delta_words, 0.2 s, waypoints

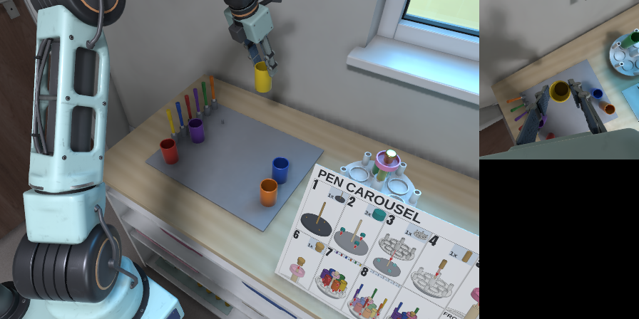R 47 522 811, 26 94 23, 67 0 -74, 47. Base. Camera 822, -3 74 67, 100 4 0

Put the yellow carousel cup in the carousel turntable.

R right 25 up 19 near 44 cw 4 close 4
